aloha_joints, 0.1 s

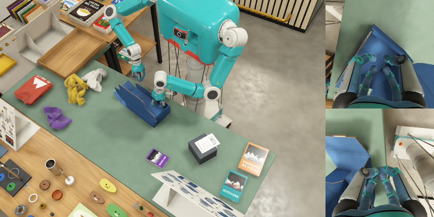R joints 46 54 -78 121 48 -63 -58, 338 -179 59, 15 21 -97, -76 64 2, 0, tips 0 -6 123, 8 0 123, 0 6 124, -8 0 124. L joints 28 6 -33 101 20 -108 -46, 412 75 104, 15 -8 -99, 5 100 -7, 24, tips 0 20 123, 19 0 123, 0 -18 123, -19 0 123. Torso joints 544. Base. Camera 994 894 1501, -34 -46 -82, -72 69 -8
[0.489, 0.103, -0.584, 1.757, 0.343, -1.893, -0.798, 0.19, 0.000, 0.020, 0.123, 0.019, 0.000, 0.123, 0.000, -0.018, 0.123, -0.019, 0.000, 0.123, 0.795, 0.934, -1.364, 2.104, 0.840, -1.106, -1.020, 0.00, 0.000, -0.006, 0.123, 0.008, 0.000, 0.123, 0.000, 0.006, 0.124, -0.008, 0.000, 0.124, 0.544, 0.000, 0.000, 0.000]

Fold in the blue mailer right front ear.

[0.542, 0.121, -0.610, 1.700, 0.403, -1.861, -0.920, 0.13, 0.000, 0.015, 0.123, 0.016, 0.000, 0.123, 0.000, -0.014, 0.123, -0.016, 0.000, 0.123, 0.781, 0.920, -1.374, 2.080, 0.820, -1.091, -1.023, 0.00, 0.000, -0.003, 0.121, 0.004, 0.000, 0.121, 0.000, -0.001, 0.120, -0.001, 0.000, 0.120, 0.544, 0.000, 0.000, 0.000]
